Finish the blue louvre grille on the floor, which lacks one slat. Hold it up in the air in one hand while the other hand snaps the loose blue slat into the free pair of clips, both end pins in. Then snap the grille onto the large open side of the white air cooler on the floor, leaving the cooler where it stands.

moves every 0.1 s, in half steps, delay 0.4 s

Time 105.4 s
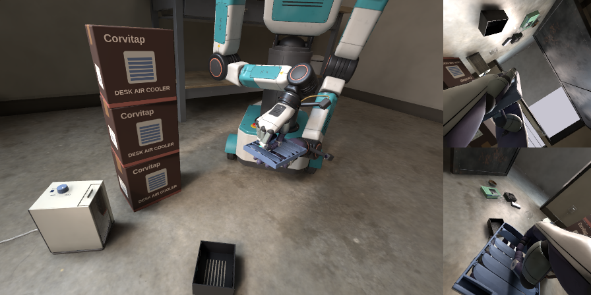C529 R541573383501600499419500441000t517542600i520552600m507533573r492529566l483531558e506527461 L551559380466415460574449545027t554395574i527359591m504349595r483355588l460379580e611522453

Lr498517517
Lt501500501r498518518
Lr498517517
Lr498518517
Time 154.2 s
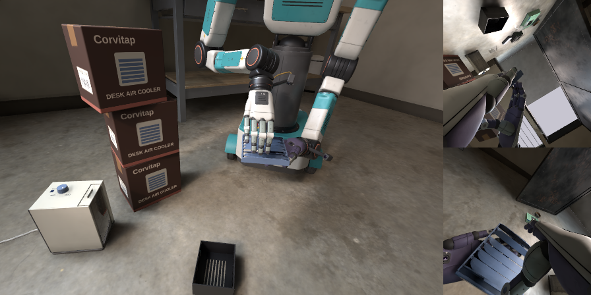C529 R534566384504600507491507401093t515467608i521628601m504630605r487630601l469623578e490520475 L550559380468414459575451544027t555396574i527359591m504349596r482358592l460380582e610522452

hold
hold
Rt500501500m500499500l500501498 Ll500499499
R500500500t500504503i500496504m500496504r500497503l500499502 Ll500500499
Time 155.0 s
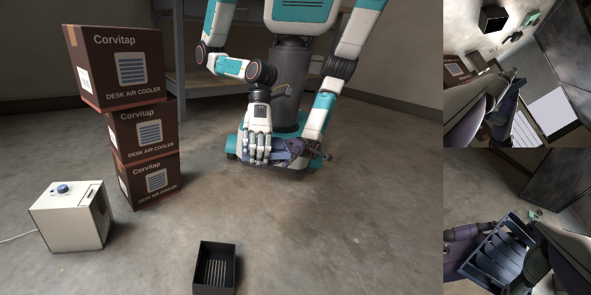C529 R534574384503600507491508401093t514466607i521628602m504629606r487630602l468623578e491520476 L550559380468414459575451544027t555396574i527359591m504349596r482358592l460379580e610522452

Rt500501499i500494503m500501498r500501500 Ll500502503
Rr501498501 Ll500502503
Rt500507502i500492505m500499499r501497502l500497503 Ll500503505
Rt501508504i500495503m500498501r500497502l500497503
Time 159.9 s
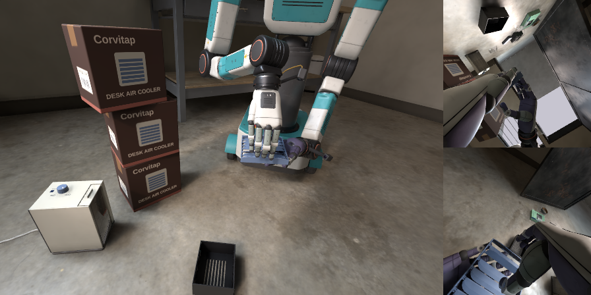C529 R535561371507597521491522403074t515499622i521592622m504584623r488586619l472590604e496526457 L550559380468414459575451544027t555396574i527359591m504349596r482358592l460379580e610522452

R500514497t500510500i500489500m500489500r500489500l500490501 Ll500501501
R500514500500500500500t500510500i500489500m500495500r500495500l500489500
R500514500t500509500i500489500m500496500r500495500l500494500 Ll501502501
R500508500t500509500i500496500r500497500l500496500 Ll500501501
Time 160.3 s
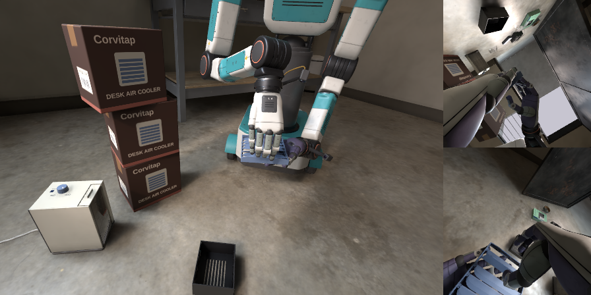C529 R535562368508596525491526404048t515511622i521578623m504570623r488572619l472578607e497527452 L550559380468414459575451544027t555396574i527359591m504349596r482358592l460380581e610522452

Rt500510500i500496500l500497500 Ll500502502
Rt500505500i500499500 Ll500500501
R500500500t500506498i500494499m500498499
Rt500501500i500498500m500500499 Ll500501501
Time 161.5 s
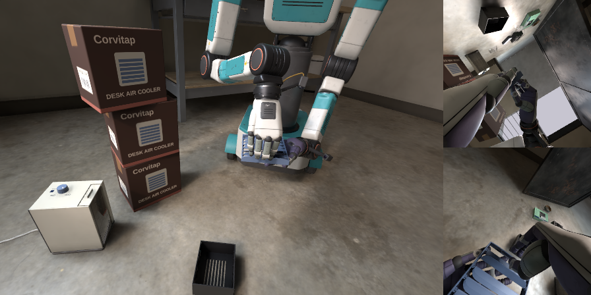C529 R535565368508596525491526404011t515534621i521560622m504560623r488562619l472564608e498527453 L550559380468414459575451544027t555396574i527359591m504349596r482358592l461381582e610522452

Ll500501501
hold
R500504500 Ll500501500
R500510500 Ll499499498
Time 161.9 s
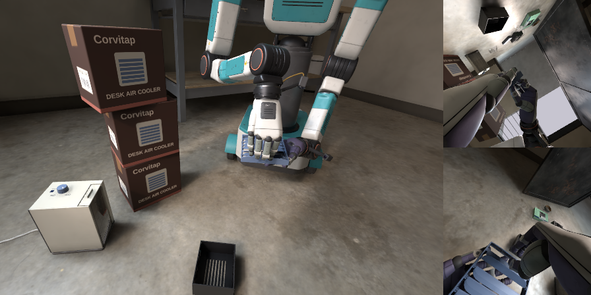C529 R535565368508596525491526404012t515534622i521561622m504561623r488562619l472564608e498527453 L550559380468414459575451544027t555396574i527359591m504349596r482358592l461380581e610522452

R500514500
R500514500
R500512500 Ll499499499
R500510500
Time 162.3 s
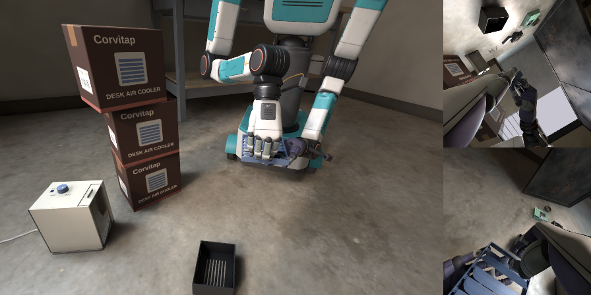C529 R535566368508596525491526404012t515534622i521561622m504561623r488562619l472564608e498527453 L550559380468414459575451544027t555396574i527359591m504349596r482358592l461381582e610522452

R500506500
R502504501 Ll501501502
hold
Rt501500500 Li500501501
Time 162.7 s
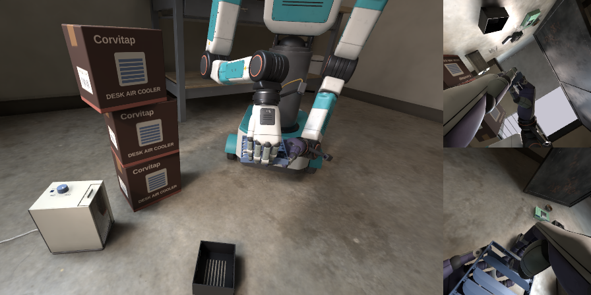C529 R535569367508596525491526404012t515534622i521561622m504561623r488562619l472564608e498527453 L550559380468414459575451544027t555396574i527359591m504349596r482358592l460379579e610522452

Rt501502500i500498500m500499500r500499500l500499500 Li500501501l500502502
Rt500505500i500495499m500496500r500495500l500496500 Ll500502502
R500502503 Lt499500501i500501501
Rt500505500i500496499m500495500r500495500l500496500
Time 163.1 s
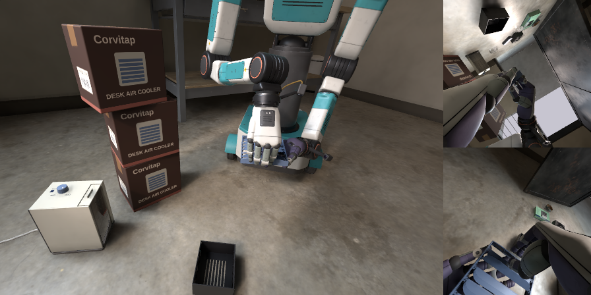C529 R535570367508596525491526404012t515534622i521561622m504561623r488562619l472564608e498527453 L550559380468415459575450544027t555396574i527358590m504349596r482357591l460379580e610522452

Rt500505500i500499500m500495500r500495500l500496500 Li500502502
Rt500505500i501500500m500495500r500495500l500495499 Lt500500501
Rt500505500i500501500m500501500r500496500l501495499 Li500504503
Rt501507497i500497499m500498499r500497500l500496499 Li500504504l500501501
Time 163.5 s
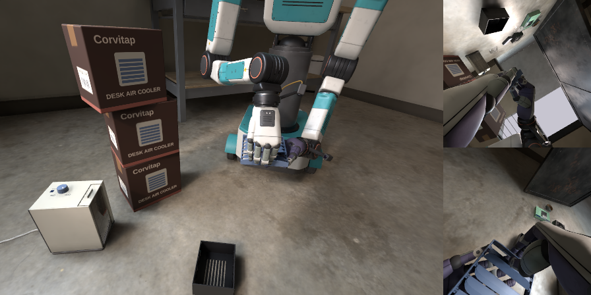C529 R535570368508596525491526404005t515537622i521557622m504558623r488558619l472560608e498527453 L550559380467415459575450544028t555396574i527357589m504349596r482357592l460380581e610522452

Rt502514493i499493498m500496498r500497499l500498500 Li500503503
Rt503519489i499489496m500492496r501496498 Lt500500499i500503503
Rt502518491 Li500503503
Rt502518491i500488496m501493497l500498500
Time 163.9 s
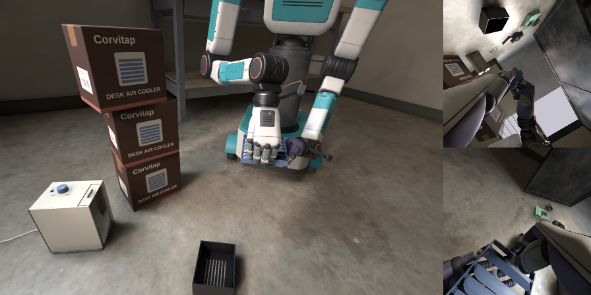C529 R535570368508596525491526404000t515541623i521557622m504556623r487553620l472555607e498527453 L550559380468415459575450544027t556396575i527359590m504349596r482357592l460380581e610522452

Rr500499500 Li500501502l500499499
Li501500500
Li501500501l500500501
R500498503 Ll500500501
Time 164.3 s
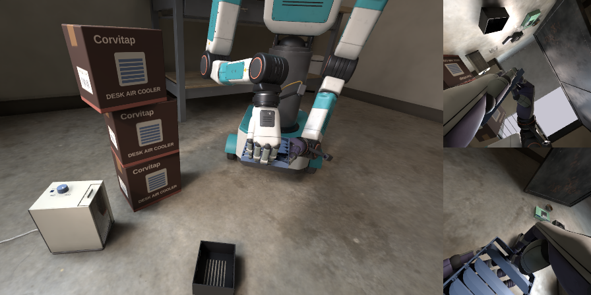C529 R535570368508596525491526404000t515543621i521556621m504554622r488551619l472553607e498527454 L550559380468415459575451544025t555396574i526363594m504349596r482357592l460381582e610522452

R500490503 Ll500500501
R502482501
R500476500500504500500e497500495 Li501499499l500501501
R499476502500506500500 Li501498498l500500499
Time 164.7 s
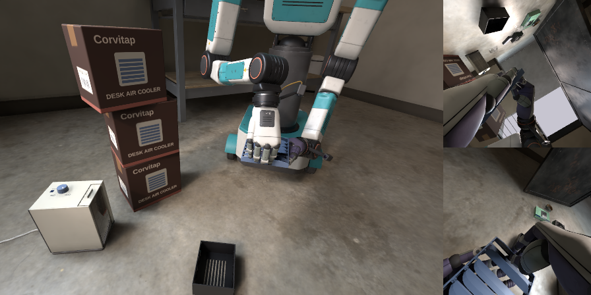C529 R535570368508597525491526404000t516543621i522556621m504554623r488551619l472551607e498527454 L550559380468415459575451544025t555396574i526363595m504349596r482357592l460380582e610522453

R497480503500510500500 Li500497497l500499499
R498484506499512502500 Ll500499499
hold
R500496500500502500500
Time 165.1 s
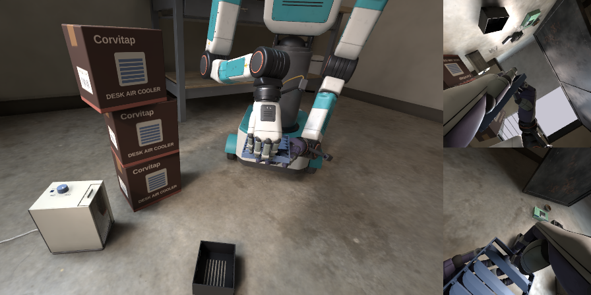C529 R535566368508597525489525404000t516542621i522555621m504554623r488551619l472551607e497527453 L550559380468414459575451544025t555396574i527363595m504349596r482357592l460381582e610522452

Ll500500499
hold
hold
R499498504502512501500
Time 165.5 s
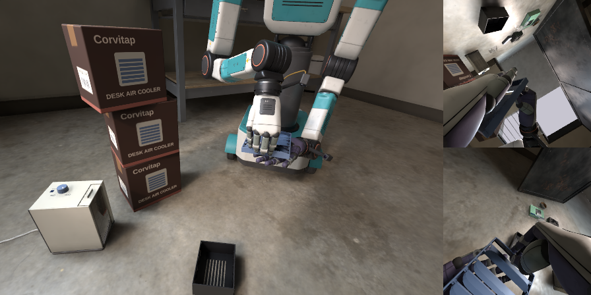C529 R535564369509597524484525404000t516542621i522555621m504554623r488551619l472551607e499527454 L550559380468414459575451544027t555396574i527360593m504349596r482357592l460380581e610522452

R496498507500522503500e506500505
R495498509500526503500e493500502
R495498509500526503500t501519491i498490496r500497499e499500504
R496498510500526503500e503500503
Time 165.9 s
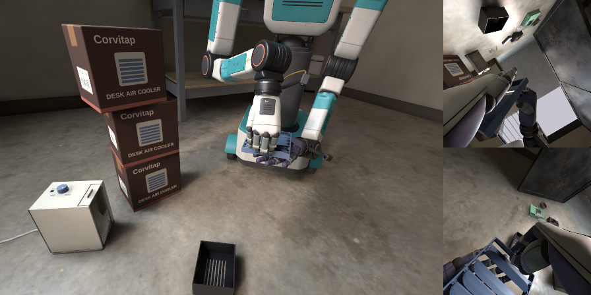C529 R535564369509597524482525405000t516542621i522555621m504554623r488551619l472551607e499527454 L550559380468414459575451544027t555396574i527360593m504349596r482357592l460379581e610522452

R496498510500528503500e497500500
R495498509500528503500e503500500
R496498507500526503500e503500500
R496498510500526503500e498502496
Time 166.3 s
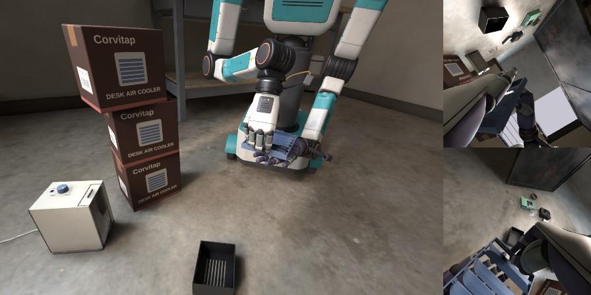C529 R534563371512597522464525410000t516542621i521555621m504553623r488551619l472551607e500527455 L550559380468414459575451544027t555396574i527360593m504349596r482357592l460379581e610522452

R495498509500526503500e504502498
R496498507500526503500
R496500507500524503500
R496508507500516503500
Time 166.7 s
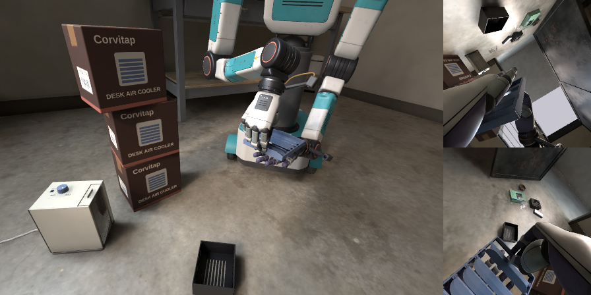C529 R533563373514597519445523420000t515542621i521556621m504553622r488550619l472551607e500527455 L550559380468414459575451544027t555396574i527360593m504349596r482357592l460379581e610522452

R499514504500508500500
hold
R500502500t500518491
hold
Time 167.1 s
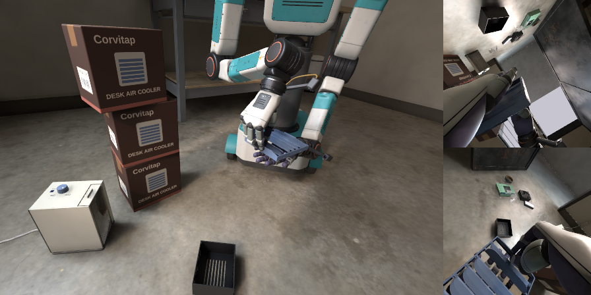C529 R532564374515598516430522432000t515542621i521556621m504553622r488550619l472551607e504527456 L550559380468414459575451544027t555396574i527360593m504349596r482357592l460379581e610522452

hold
R498502499500494497500
R498506499500490494500
R497508500500492494500
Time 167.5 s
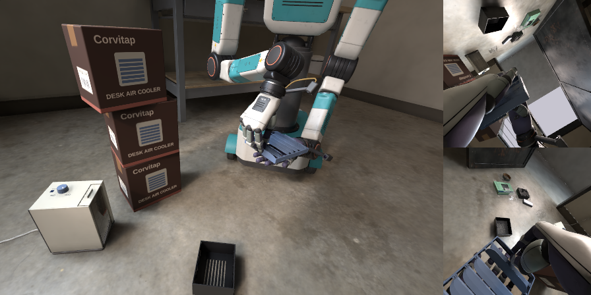C529 R532565375516598516429522433000t515542621i521556621m504553622r488550619l472551607e504527457 L550559380468414459575451544027t555396574i527360593m504349596r482357592l460379581e610522452

R499508502
R498504499500498497500
R500500500500498500500t500514494i500492497m500496498r500499500
Rt500505498i500497499m500499499
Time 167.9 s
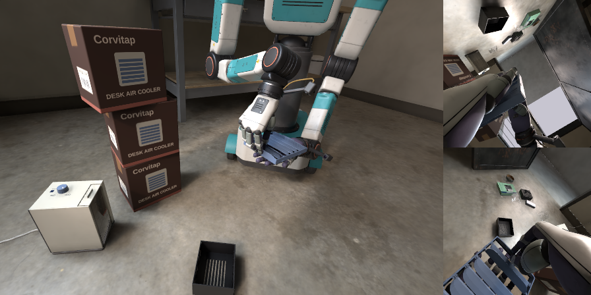C529 R532566374517597516433524430000t515542621i521556621m504553622r488550619l472551607e502527457 L550559380468414459575451544027t555396574i527360593m504349596r482357592l460379581e610522452

R500500500500500500500t500499500i500501500m500501500r500501500
R500500500l500501500
Ri500501500m500501500l500502500
Rt500499500i500501500m500501500r500502500
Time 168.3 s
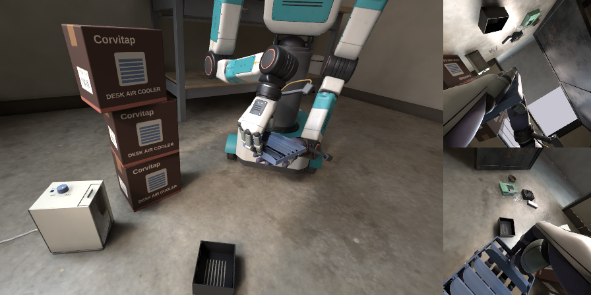C529 R532567374518597516434524429000t515542622i521556621m504553622r487550619l472551607e501527458 L550559380468414459575451544027t555396574i527360593m504349596r482357592l460379581e610522452

Rt500497500i500503500m500503500r500504500l500504501
Rt500496499i500503500m500504500r500504500
Rt500496499
Rt500496500i499500500
Ri500498500
R498498499i500497500
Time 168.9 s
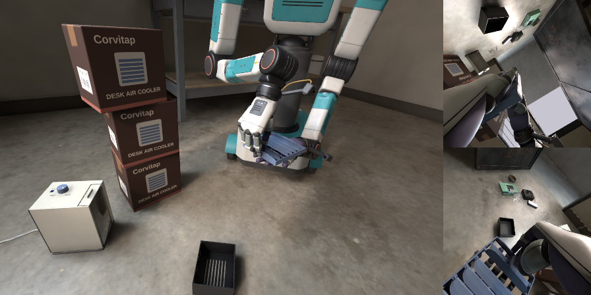C529 R532567374518597516434524429004t515539622i521559621m504556623r487553619l472555607e501527458 L550559380468414459575451544027t555396574i527360593m504349596r482357592l460379581e610522452

R497498497
R497496497t499500500i500497500
R498492499t500501500i500497500
R500476500i500497499
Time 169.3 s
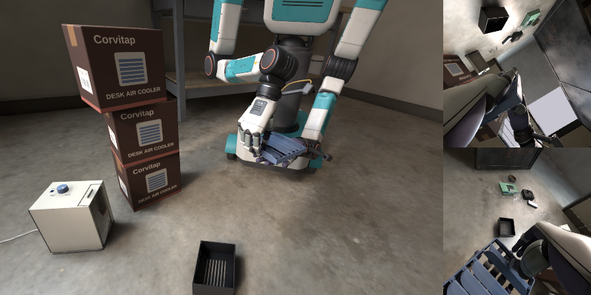C529 R532567374518597516434524429009t515535621i520560621m504559623r487555619l472556607e501527458 L550559380468414459575451544027t555396574i527360593m504349596r482357592l460379581e610522452

R503464503499502502500t500502500i500497499
R511468509493506508500
R518478516488508514500e512500511
R521486521488510516500t500501500e512500513
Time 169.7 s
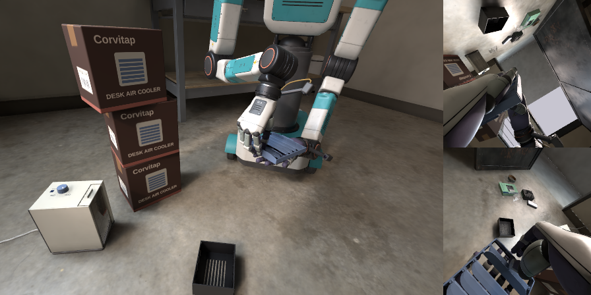C529 R531567374518597516434524429008t515535621i521556621m504559623r487555619l472556607e501527457 L550559380468414459575451544027t555396574i527360593m504349596r482357592l460379581e610522452

R523490520487510518500
R523492520487510518500t500501500
R523494520486510517500
R523494520486510517500
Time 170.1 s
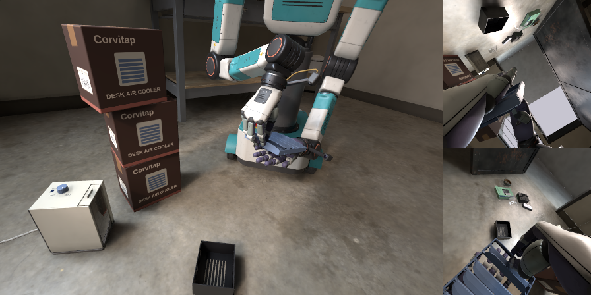C529 R533560376512599510430515431005t515536622i521554621m504559623r487555619l472556607e504527459 L550559380468414459575451545027t555396574i527360593m504349596r482357592l460379581e610522452

R523492520487510515500
R521494518490510515500
R517496514491508513500
R511498509495504506500
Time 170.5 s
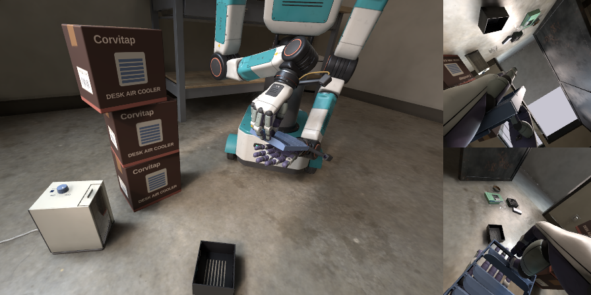C529 R537559380501600500424501435005t515537622i521554621m504559623r487555619l472556607e508526462 L550559380468414459575451544027t555396574i527360593m504349596r482357592l460379581e610522452

R506500505t500497500
Rt500497501i500496499r500498499
Rt500496501i500495499r500497499
Rt500498501i500499500r500498499
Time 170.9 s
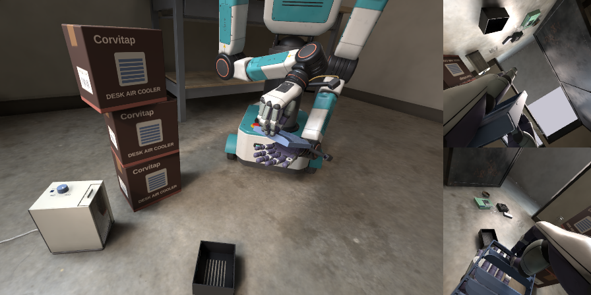C529 R541557383489599491420486441003t515539621i521556621m504559623r487556619l472556607e513526464 L551559380468414459575451544027t555396574i527360593m504349596r482357592l460379581e610522452

Rt511503500i500506501m500505502r500499500
Rt535517494i502539500m500526504r499512502l498506501
Rt547534480i504567485m500564495r496541500l491524499
Rt538547466i505570472m500574482r494566486l487544490
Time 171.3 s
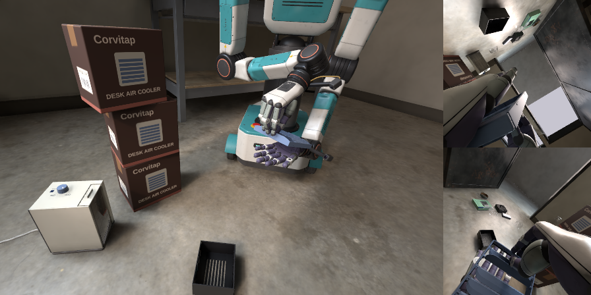C529 R541557383488599491420485442004t515539621i521557622m504559623r487557620l472556607e513526464 L551559380467415460575451544027t555396574i527360593m504349596r482357592l460379581e611522452

Rt510550458i504545473m500559475r497567473l490553477
Rt496534470r500541477l495539477
Rt493516485l499517486
Rt496502499i497494506m500501499r501505495l501504496
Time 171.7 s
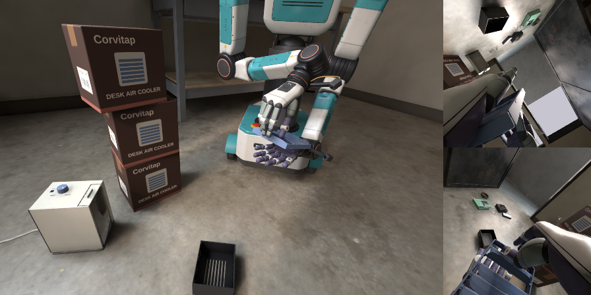C529 R542557383489599491420485442030t557560611i524607618m504602626r484583622l467571608e513526464 L550559380468414460575451544027t555396574i527360593m504349596r482357592l460379580e610522452

Rt496486509i491466523m499466518r501484512l501496503
Rt488472513i491435527m500417513r503439520l505468516
Rt476460508i495426516m502402487r506408499l514433507
Rt468458496i499444502m503426466r507416472l518426484
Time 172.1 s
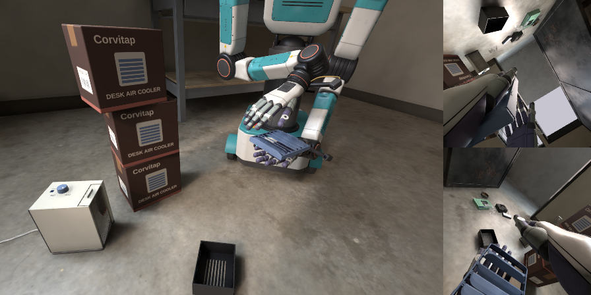C529 R542557383489599491420486442026t561601575i527638596m504645603r483637598l459616586e513526464 L550559380468414459575451545027t555396574i527360593m504349596r482357592l460379580e610522452

Rt475470492l512449474
Rt487484494r502484480
Rt495496497m500498495r501495492l505495489
R502500501t498498498r501497493l503498494
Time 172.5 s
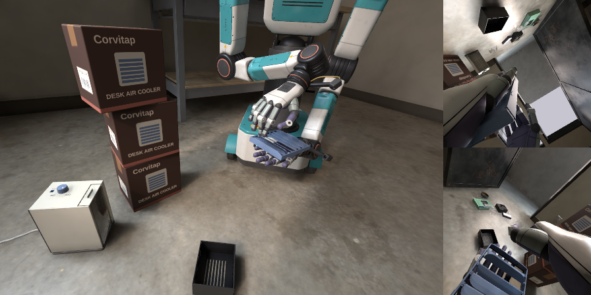C529 R542557383489599491420486442000t542569588i517568623m504555611r488563613l472569602e513526464 L550559380468414459575451544027t555396574i527360593m504349596r482357592l460379580e610522452

R511506515499490504500i500498499l502499495
R520514528499480507500
R524518534498478509500t498500499
R522520533498480509500i500499500r500500499e478496513
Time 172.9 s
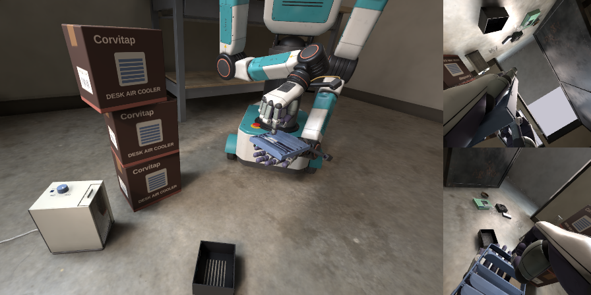C529 R542557383489599491420486442000t524546582i517552620m506537588r491533584l479534576e513526464 L550559380468414459575451544027t555396574i527360593m504349596r482357592l460379580e610522452

R513522519499488504500i500498499
R503524505i500498500
R502514501i500501500
hold
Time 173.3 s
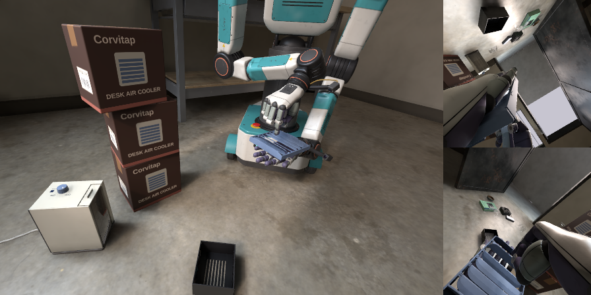C529 R545560388485598489428482433000t522545580i518550619m506537587r491531579l481533571e510525468 L550559380468414459575451544027t555396574i527360593m504349596r482357592l460379580e610522452

Ri500501500
hold
R500500500
hold
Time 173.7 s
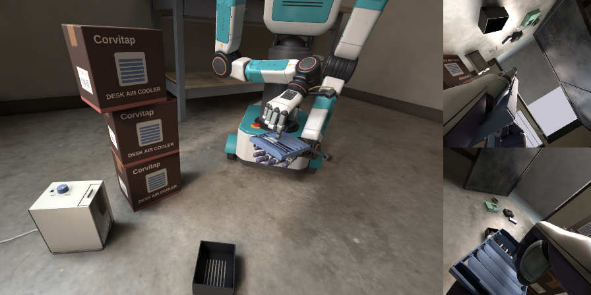C529 R547564391484598488432480430000t521545580i518549619m506537587r491531578l481533571e508525468 L550559380468414459575451544027t555396574i527360593m504349596r482357592l460379580e610522452

hold
R498502499
R500506497
R500510497
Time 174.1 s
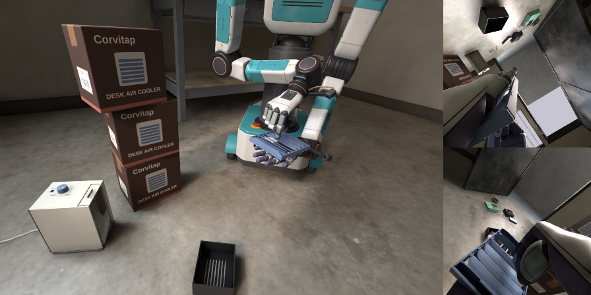C529 R547564391484598488432480430000t521545580i518550619m506537587r491531578l481533571e508525468 L550559380468414459575451544027t555396574i527360593m504349596r482357592l460379580e610522452

R500508497
R498506499
R500506500
hold
R500502500
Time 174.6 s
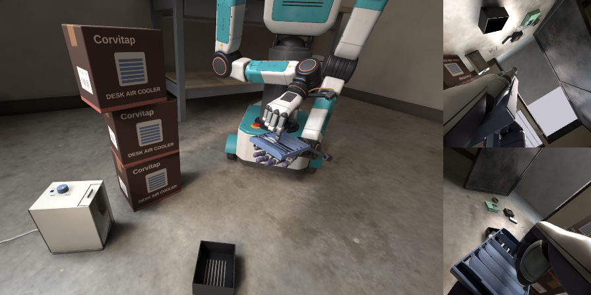C529 R547566390484598488432480430000t521545580i518550619m506537587r491531578l481533571e508525468 L550559380468414459575451544027t555396574i527360593m504349596r482357592l460379580e610522452

hold
hold
Ri499504502
hold
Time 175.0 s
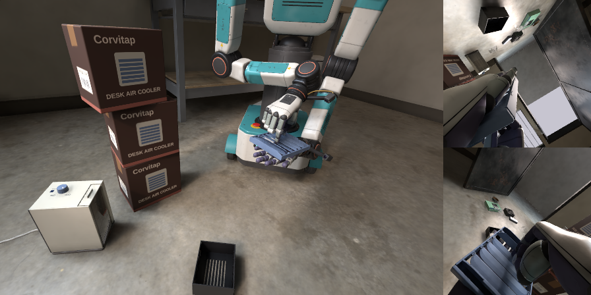C529 R547567390484598488432480430000t521545580i518550619m506537587r491531578l481533571e508525468 L550559380468414459575451544027t555396574i527360593m504349596r482357592l460379580e610522452

Ri499503501
Ri500498500
hold
Ri500499500
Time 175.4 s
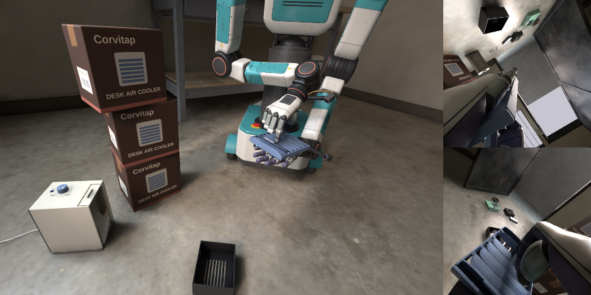C529 R547567390484598488432480430000t521545580i518550619m506537587r491531578l481533571e508525468 L550559380468414459575451544027t555396574i527360593m504349596r482357592l460379580e610522452

Ri500498499
R502498501
R503496503i500498499
R503496503i500498499
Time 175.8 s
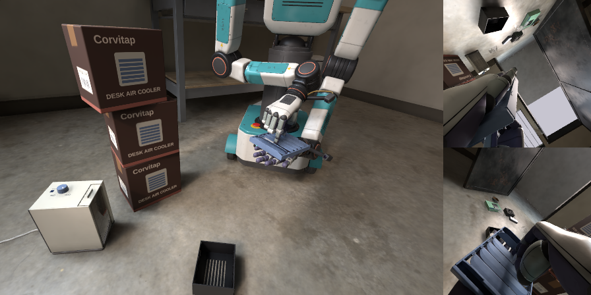C529 R547567390484598488432480430000t521545580i517552620m506537587r491531578l481533571e508525468 L550559380468414459575451545027t555396574i527360593m504349596r482357592l460379580e610522452

R503496503i500498499
hold
R502498501i500499500
R502500501
hold
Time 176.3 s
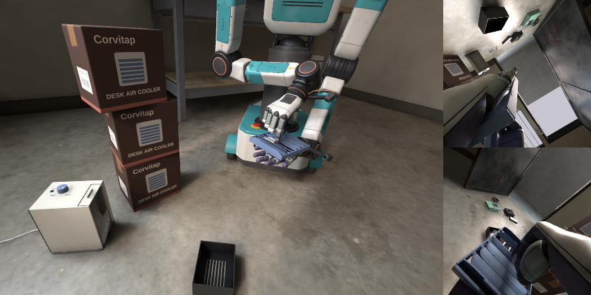C529 R547567390484598488432480430000t521545580i518549619m506537587r491531578l481533571e508525468 L550559380468414459575451544027t555396574i527360593m504349596r482357592l460379580e610522452

Ri500501500
Ri500502501
Ri500501501
Ri500499500
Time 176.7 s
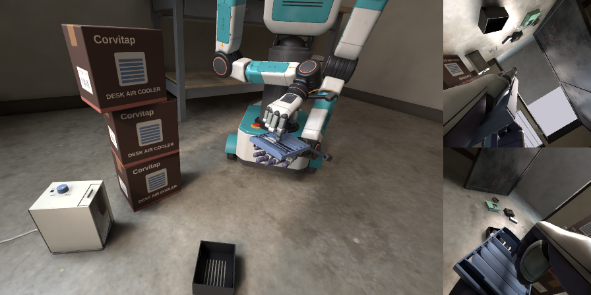C529 R547566391484598488432480430000t521545580i518548618m506537587r491531578l481533571e509525468 L550559380468414459575451544027t555396574i527360593m504349596r482357592l460379580e610522452

Ri500501500
R498498499i500501500
R497498497
R495500496
R494502498i500499500
R496504499i500498499
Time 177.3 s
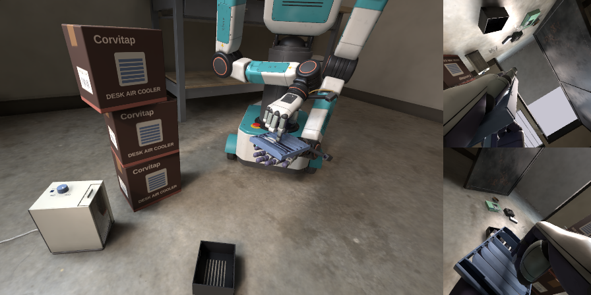C529 R547567391484598488432480430000t521545580i518549619m506537587r491531578l481533571e509525468 L550559380468414459575451544027t555396574i527360593m504349596r482357592l460379580e610522452

R500504500i500498500
hold
R500500500i500502501
Ri500501500
